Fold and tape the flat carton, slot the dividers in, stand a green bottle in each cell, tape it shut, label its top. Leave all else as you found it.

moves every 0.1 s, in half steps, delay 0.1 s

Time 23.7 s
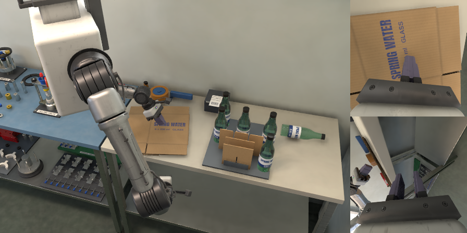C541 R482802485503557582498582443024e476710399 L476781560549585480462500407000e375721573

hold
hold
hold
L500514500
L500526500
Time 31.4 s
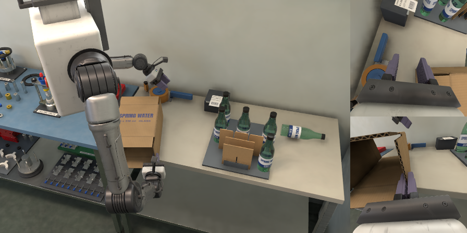C541 R470780504507498600598481493003e452720406 L482752601569571486481499402044e370710594

R478512500490500441500
R478514500490502441500
R482516503492502441500
R484516503492502445500
R492510503493504465500
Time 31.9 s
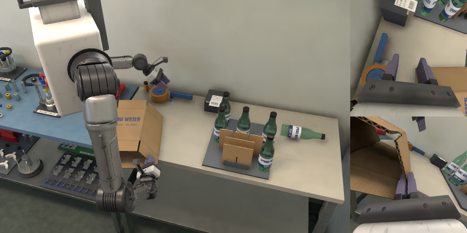C541 R464783504505498600574433495003e444721409 L482752601569571486481499402044e370710594

hold
R500504500496502494500
hold
hold
R510496499498500522500
R518490499502498548500
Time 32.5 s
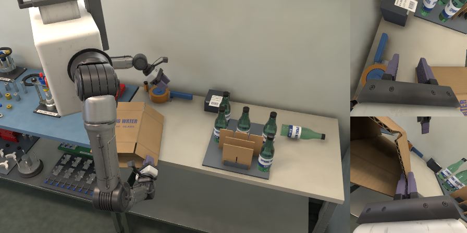C541 R463784505506498600569427495003e443721409 L482752601569571486481499402044e370710594

R522486498504500554500
R520488497504500552500
R520492497504500552500
R522494500504500550500
R522496500504500548500
